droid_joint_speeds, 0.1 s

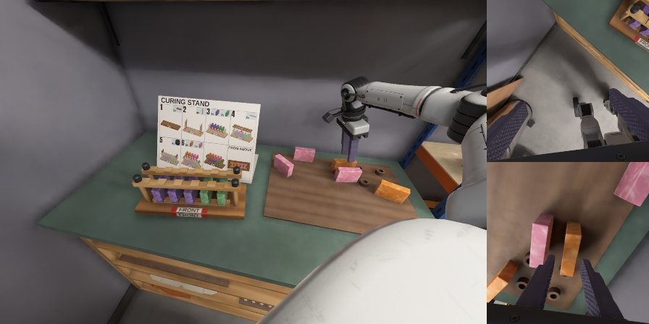R joints 109 79 -122 63 -96 85 -72, 359 -710 95, -16 -22 -96, 82 -57 -1, 41. L joints 143 27 -126 72 -45 99 -146, 480 216 404, 0 0 -100, 0 -100 0, 128. Torso joints 385. Base. Head -36 40. Camera 139 -50 533, 62 -45 -64, -59 -81 0

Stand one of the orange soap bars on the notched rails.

[0.00, 0.00, 0.00, 0.00, 0.00, 0.00, 0.00, 0.68, 0.00, 0.00, 0.00, 0.00, 0.00, 0.00, 0.00, 0.00, 0.000, 0.000, 0.000, 0.00, 0.00, 0.00]
